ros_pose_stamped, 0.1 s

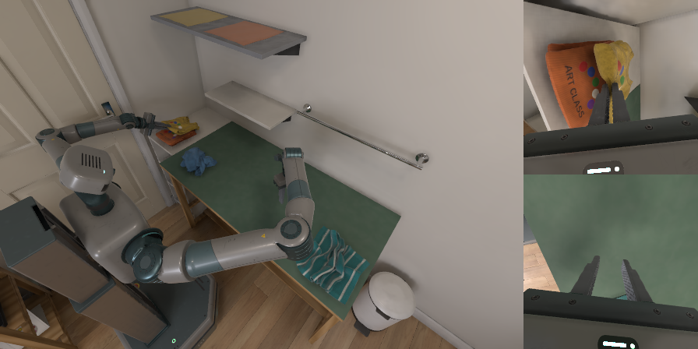R 637 -326 136, 0 0 -100, 94 -35 0, 45. L 608 606 98, 82 0 -58, 58 3 82, 7. Base. Camera 59 -665 995, 52 44 -73, 66 -75 2
right_pose: {position: {x: 0.6367, y: -0.3262, z: 0.1359}, orientation: {x: 0.821, y: 0.571, z: 0.000, w: 0.001}}
right_gripper: {position: 0.0447}
left_pose: {position: {x: 0.6077, y: 0.6062, z: 0.0976}, orientation: {x: 0.617, y: 0.638, z: 0.320, w: 0.331}}
left_gripper: {position: 0.0069}
base: {forward: 0.0000, left: 0.0000, turn_left: 0.000}

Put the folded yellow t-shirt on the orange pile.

right_pose: {position: {x: 0.6367, y: -0.3261, z: 0.1359}, orientation: {x: 0.821, y: 0.571, z: 0.000, w: 0.001}}
left_pose: {position: {x: 0.6036, y: 0.6061, z: 0.0989}, orientation: {x: 0.617, y: 0.638, z: 0.320, w: 0.332}}
left_gripper: {position: 0.0062}
base: {forward: 0.0000, left: -0.0002, turn_left: 0.000}
